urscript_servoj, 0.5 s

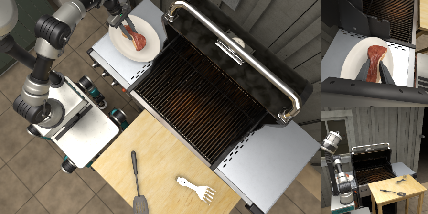R joints -99 48 9 74 -38 67 116, -2 605 84, 47 6 -88, 13 -99 0, 34. Torso joints 279. Camera 554 247 1248, -13 15 -98, 72 70 1
servoj([-1.7228, 0.8427, 0.1642, 1.2955, -0.6703, 1.1771, 2.0257])
rq_move(187)
set_torso([0.279])

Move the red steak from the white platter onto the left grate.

servoj([-1.7198, 0.8400, 0.1679, 1.2983, -0.6720, 1.1771, 2.0263])
rq_move(209)
